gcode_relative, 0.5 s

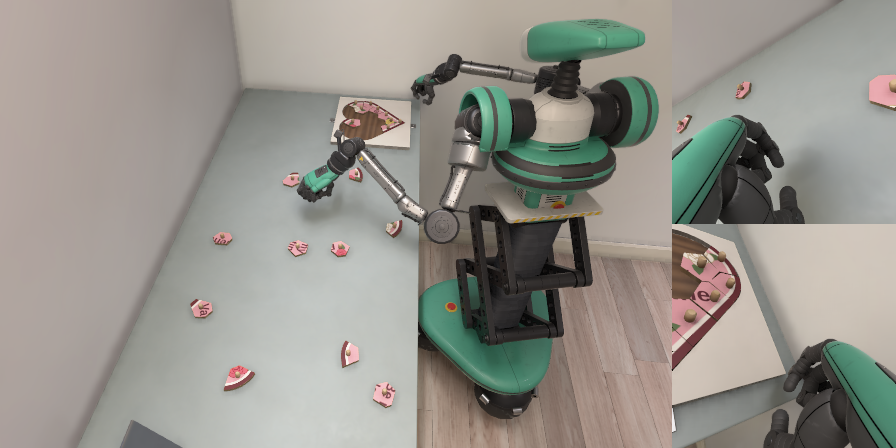R 611 196 869, 4 1 -100, 88 48 3, 10, tips 18 29 106, 18 65 108, 7 44 74, -10 40 66, -21 40 59. L 107 659 873, 2 2 -100, 8 -100 -2, 11, tips 18 -28 106, 18 -66 108, 6 -43 74, -10 -40 66, -21 -39 59. Base. Camera -1077 765 1942, 70 -10 -70, -14 -99 0

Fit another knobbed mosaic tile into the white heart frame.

T1 G91 G1 X0.0 Y0.0 Z0.0 A0.0 B0.0 C0.0 S10.4
T2 G91 G1 X-118.4 Y48.1 Z-3.2 A-0.8 B-0.2 C37.0 S11.3
